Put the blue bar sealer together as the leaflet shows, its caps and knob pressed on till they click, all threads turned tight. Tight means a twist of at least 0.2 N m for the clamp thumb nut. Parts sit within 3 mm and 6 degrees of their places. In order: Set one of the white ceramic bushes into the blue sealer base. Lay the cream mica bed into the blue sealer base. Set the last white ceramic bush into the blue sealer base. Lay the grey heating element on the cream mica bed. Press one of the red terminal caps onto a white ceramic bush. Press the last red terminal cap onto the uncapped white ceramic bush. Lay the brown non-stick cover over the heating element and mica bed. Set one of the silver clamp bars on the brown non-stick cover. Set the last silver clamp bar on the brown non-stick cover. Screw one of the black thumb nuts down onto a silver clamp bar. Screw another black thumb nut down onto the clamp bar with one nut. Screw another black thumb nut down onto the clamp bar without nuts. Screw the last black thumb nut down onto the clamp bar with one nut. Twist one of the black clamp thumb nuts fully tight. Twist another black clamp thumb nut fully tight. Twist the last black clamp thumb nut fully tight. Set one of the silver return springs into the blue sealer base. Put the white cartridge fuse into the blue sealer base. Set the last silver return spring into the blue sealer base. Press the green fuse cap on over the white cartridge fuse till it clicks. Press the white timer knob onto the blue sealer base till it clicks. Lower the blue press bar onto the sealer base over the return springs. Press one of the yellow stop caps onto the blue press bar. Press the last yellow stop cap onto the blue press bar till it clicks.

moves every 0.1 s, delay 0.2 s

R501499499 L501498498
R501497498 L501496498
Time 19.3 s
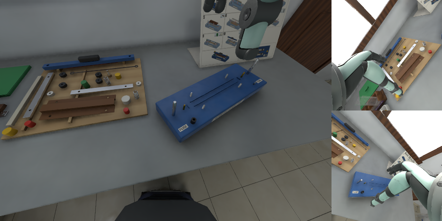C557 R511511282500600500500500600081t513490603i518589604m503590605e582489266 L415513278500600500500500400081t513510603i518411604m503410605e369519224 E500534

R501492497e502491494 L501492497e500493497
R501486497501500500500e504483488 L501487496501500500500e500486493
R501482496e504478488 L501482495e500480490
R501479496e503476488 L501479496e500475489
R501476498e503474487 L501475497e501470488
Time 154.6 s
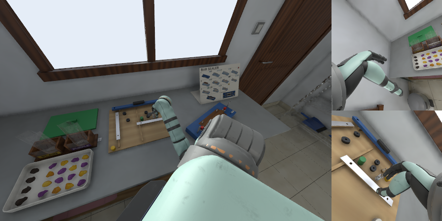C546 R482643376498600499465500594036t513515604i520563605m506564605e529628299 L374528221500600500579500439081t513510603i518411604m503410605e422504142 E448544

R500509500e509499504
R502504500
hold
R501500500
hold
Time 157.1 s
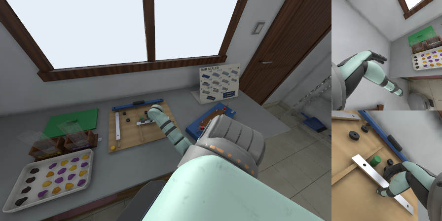C546 R476658375497600498468501595036t513515604i520563605m506564605e534627301 L374528221500600500579500439081t513510603i518411604m503410605e422504142 E448544

hold
Rt500505500i500496500m500495500
hold
hold
Rt499504500i500496500m500495500
Rt499504500m500495500
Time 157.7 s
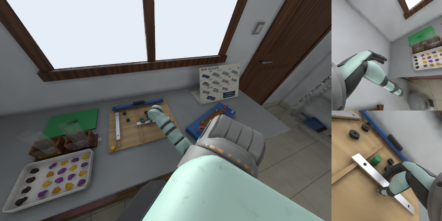C546 R476659375497600498468501595029t513519604i520560605m505560605e534627301 L374528221500600500579500439081t513510603i518411604m503410605e422504142 E448544

Ri500497500m500495500
Rt500504500i500497500m500495500
Rt500499500i500497500m499500500
Ri500496501m500501500
hold
Rt500502500i499501500m500499500
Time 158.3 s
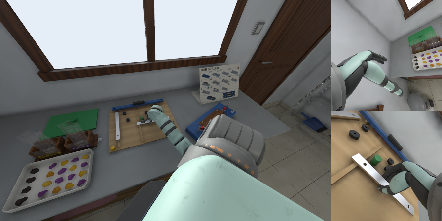C546 R476659375497600498468501595020t512522605i520555605m505555606e534627301 L374528221500600500579500439081t513510603i518411604m503410605e422504142 E448544

Rt501511497i499497498m500495498
Rt502519494i499494497m500491496
Rt503523492i499489497m500489496
R501495500i498489497m499489496
R501489500
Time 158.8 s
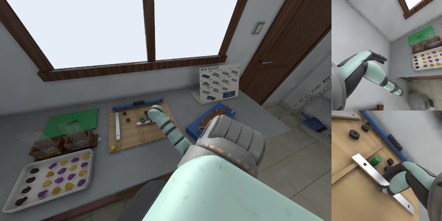C546 R476659375497600498468501595018t513524604i520554605m505554605e534627301 L374528221500600500579500439081t513510603i518411604m503410605e422504142 E448544

R504480499
R509468499501499500500
R521469498501498500500
R538480497502497500500
R549488497502495499500
